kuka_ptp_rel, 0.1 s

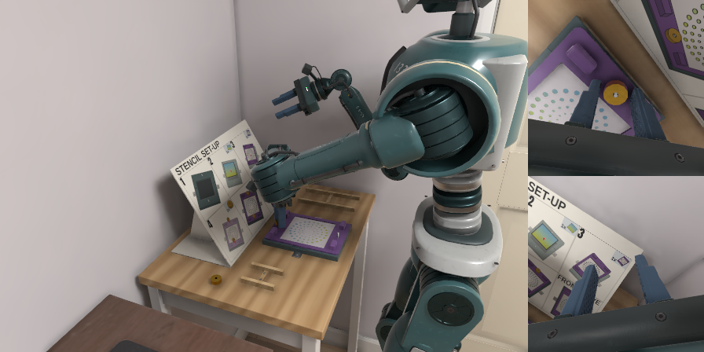R joints 12 9 13 131 -148 81 131, 503 -249 321, 87 27 -41, 47 -71 52, 46. L joints 62 0 -93 68 64 -77 -72, 430 -64 39, 0 0 -100, 59 -81 0, 37. Torso joints 495. Base. Camera 45 861 674, 38 -81 -44, -91 -40 -4

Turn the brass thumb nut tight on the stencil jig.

L: PTP_REL {A1 -1.20, A2 -0.01, A3 1.76, A4 -0.06, A5 -1.67, A6 -1.00, A7 12.04}
